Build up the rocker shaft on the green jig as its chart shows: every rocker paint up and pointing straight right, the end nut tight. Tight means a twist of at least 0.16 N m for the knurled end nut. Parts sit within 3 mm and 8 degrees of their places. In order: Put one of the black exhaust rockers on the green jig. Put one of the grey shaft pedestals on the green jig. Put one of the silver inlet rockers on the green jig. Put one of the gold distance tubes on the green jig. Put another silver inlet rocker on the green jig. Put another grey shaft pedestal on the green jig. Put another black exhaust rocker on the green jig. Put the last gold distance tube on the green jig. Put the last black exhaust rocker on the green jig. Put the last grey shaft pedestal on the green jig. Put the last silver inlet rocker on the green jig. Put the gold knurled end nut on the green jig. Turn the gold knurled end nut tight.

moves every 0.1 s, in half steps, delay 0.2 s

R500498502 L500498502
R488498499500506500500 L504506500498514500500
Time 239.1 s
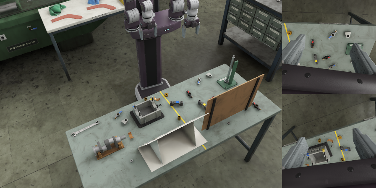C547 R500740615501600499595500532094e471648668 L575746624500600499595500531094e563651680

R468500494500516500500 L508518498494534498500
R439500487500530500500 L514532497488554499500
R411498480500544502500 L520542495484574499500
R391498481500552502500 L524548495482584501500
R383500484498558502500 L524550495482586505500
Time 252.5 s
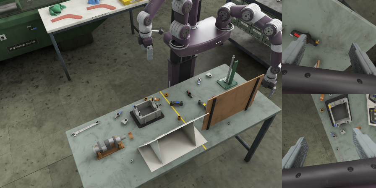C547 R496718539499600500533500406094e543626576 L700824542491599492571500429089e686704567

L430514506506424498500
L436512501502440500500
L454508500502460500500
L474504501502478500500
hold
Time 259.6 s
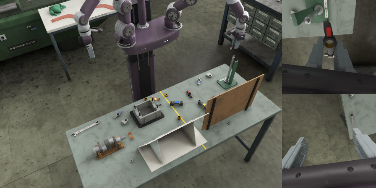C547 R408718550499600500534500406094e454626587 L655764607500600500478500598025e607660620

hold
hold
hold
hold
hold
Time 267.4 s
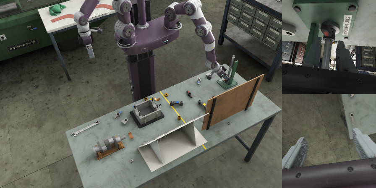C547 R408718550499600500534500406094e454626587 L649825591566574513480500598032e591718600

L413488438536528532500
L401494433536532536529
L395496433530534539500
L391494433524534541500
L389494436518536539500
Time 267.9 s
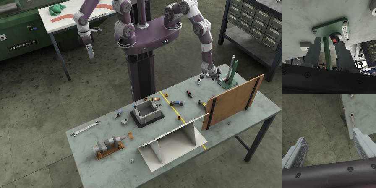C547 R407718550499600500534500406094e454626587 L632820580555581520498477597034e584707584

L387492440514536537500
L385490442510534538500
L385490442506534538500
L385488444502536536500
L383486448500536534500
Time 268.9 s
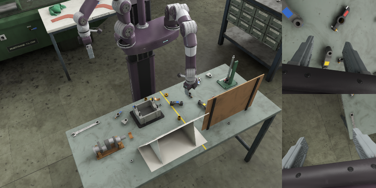C547 R407719550499600500534500406094e454626587 L567814545508599515576484563061e558693562

L418474466493584512500
L424472472492590508500
L425472476492590508500
L423472480492588506500
L425474484492584504500
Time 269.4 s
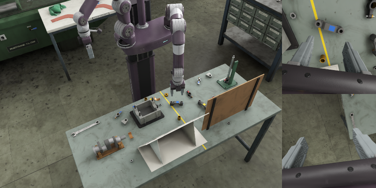C547 R407719550500600500534500406094e454626587 L542807534501600507600499499061e543688561

L437476491494570504500
L454482496496552502500
L476490499498530502500
hold
hold
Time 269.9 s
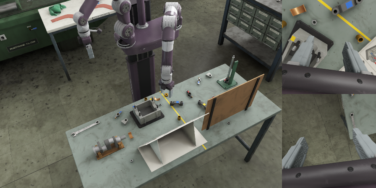C547 R407719550500600500534500406094e454626588 L524801530501600500576500435061e531683564

hold
hold
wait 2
L502500504
hold
hold
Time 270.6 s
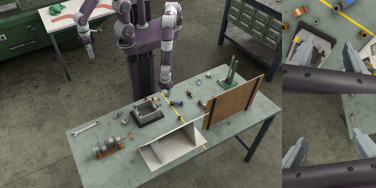C547 R407719550500600500534500406094e454626588 L523800530500600500573500431061e530683564

L502498502
hold
B500497500
B500490500
B499479500
B499468500
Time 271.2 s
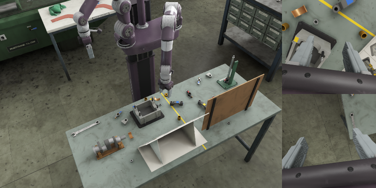C547 R407719550500600500534500406094e454626587 L524801530500600500573500431061e530683563

B499458500
B499450500
B498445500
B498442500
B499441500
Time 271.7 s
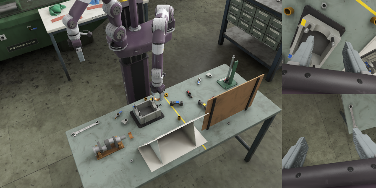C547 R391718542499600500534500406094e437626579 L507801522500600500573500431061e514683555

B499443500
B499447500
B499453500
B499461500
B499471500
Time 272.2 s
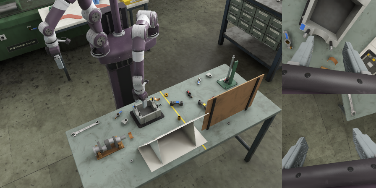C547 R362719528500600500534500406094e410626566 L479801508500600500573500431061e486683542

B499482500
hold
hold
hold
hold
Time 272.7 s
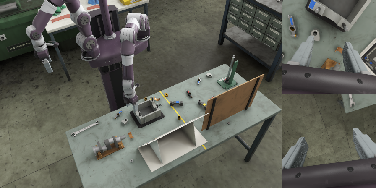C547 R350719522500600500534500406094e398626561 L466801502500600500573500431061e474683536

hold
hold
hold
hold
hold
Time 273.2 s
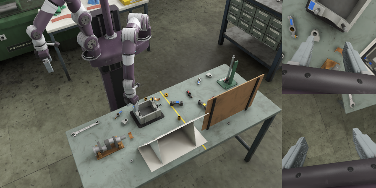C547 R350719522500600500534500406094e397626560 L467801503500600500573500431061e474683536

hold
L488516499
L472534493
L455558488
L443574487
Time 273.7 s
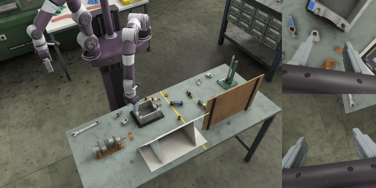C547 R351718522499600500534500406094e397626560 L466802503500600500573500431061e473685536

L437582485
L439580485
L451564488
L466544494
L482522497
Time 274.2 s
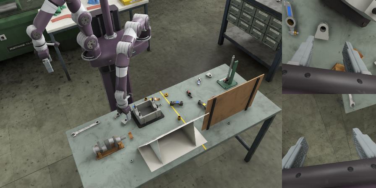C547 R351719522500600500534500406094e398626560 L451821498500600501573501431061e464707535

hold
hold
hold
L500520506
L499540510
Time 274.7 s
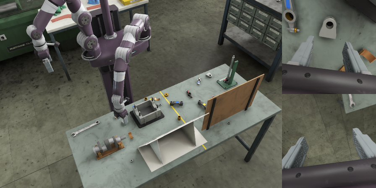C547 R351719522500600500534500406094e398626560 L446828497500600500573500431061e461715536

L498542508498502500500
L498532504498502500500
L500526502
L502522504
L502512504
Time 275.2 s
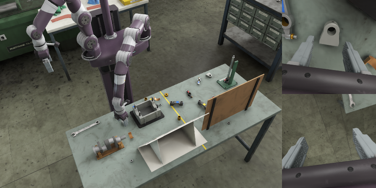C547 R351719522500600500534500406094e398626560 L446836498500600500572500431061e461723537

hold
L500498500
hold
L500498502500500500460
L502498502500500500460
L502498502500500500460
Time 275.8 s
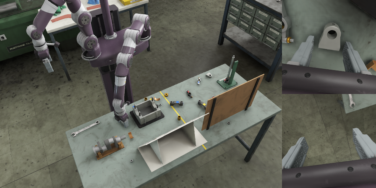C547 R351719522500600500534500406094e398626560 L446839498500600500572500431061e461727538

L500498502500500500490
L500494502500500500490
L500474502500500500490
L502446502
L508414504500498500500
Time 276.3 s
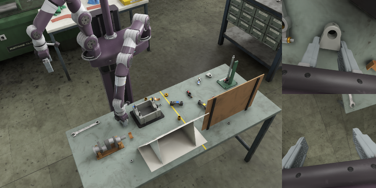C547 R351719522500600500534500406094e398626560 L446839498500600500572500431039e461727538

L520390509500496500500
L543384518502490500500
L565392525504486500500
L588412534502480500500
L606434541502476498500
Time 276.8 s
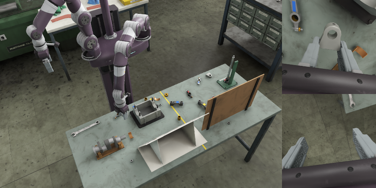C547 R350719522500600500534500406094e398626560 L450816500499600499575500434039e463700535

L616450544502474498500
L618460544502474498500
L618466546502472498500
L621466548502472498500
L621466548502472500500
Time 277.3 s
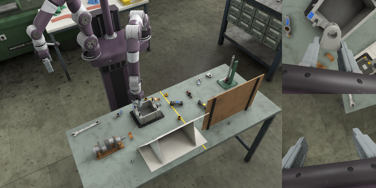C547 R351719522500600500534500406094e397626560 L478799510499600499587500451039e481678538

L620466546502472500500
L622466546502472498500
L622466546502474498500
L620466546502474498500
L620466546502472498500
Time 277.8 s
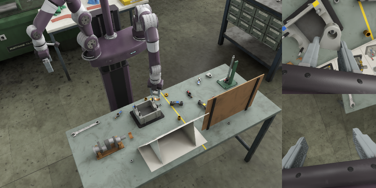C547 R351719522500600500534500406094e397626560 L510790522499600499597501475039e505668546

L620466546502472498500
L620466546502472498500
L622466546500472498500
L622466546500472498500
L622466546502474498500
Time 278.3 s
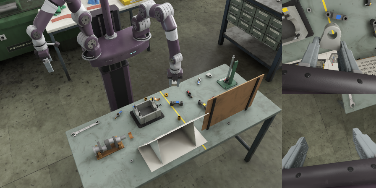C547 R351718522500600500534500406094e397626560 L539782532499600500600501497039e525662559

L620466546502474498500
L620466544502472498500
L620466544502472498500
L618466544502472498500
L612468542500474498500
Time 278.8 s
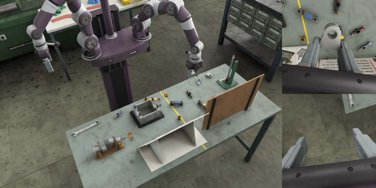C547 R351718522500600500534500406094e397626560 L574772545499600499597501525039e540662572

L590474536500480498500
L563482527500486498500
L533490514502492498500
hold
hold
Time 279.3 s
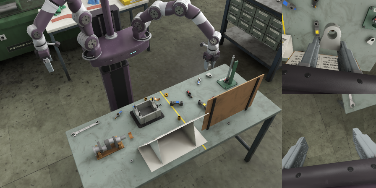C547 R351718522500600500534500406094e397626560 L600765555499600499590501544039e550668580

hold
hold
hold
hold
L498496500
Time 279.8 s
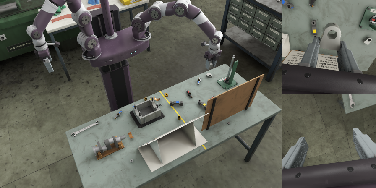C547 R351718522499600500534500406094e397626560 L601765556500600500589500545039e551668580

hold
hold
hold
L498498502 B500503500
B500513500
B501526500
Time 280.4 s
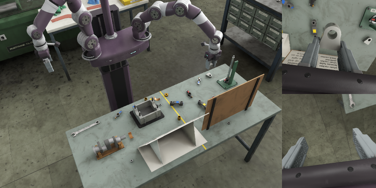C547 R351718522499600500534500406094e397626560 L601765555500600500589500545039e551668580

B501539499
L512506507498500502500 B501549499
B501556500
B501558500
B501557499
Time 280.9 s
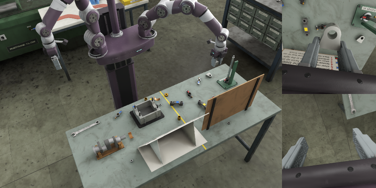C547 R364719529500600500534500406094e412626568 L615765562500600500590500544039e565669587

B501552499
B501544499
B501533500
B500520500
hold
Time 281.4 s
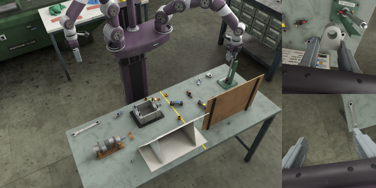C547 R391718543499600500533500406094e437626580 L642765575499600500590501544039e591668599

hold
hold
hold
hold
hold
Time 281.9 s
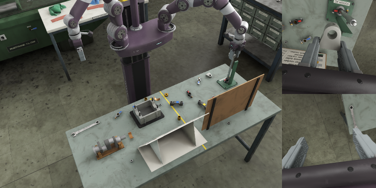C547 R395719544500600500533500406094e441626582 L645765577500600500590500544039e595668601

hold
hold
hold
hold
hold
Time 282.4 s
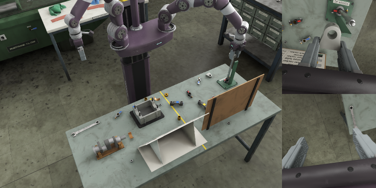C547 R396718545499600500533500406094e442626582 L646765577499600500590501544039e595668601

hold
hold
hold
hold
L513500515
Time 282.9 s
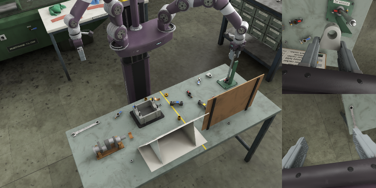C547 R395718545499600500533500406094e442626582 L646765577500600500590500544039e595668601

L527504529
L538508536498500498500
L540514536
L525520525
L509526512498500498500
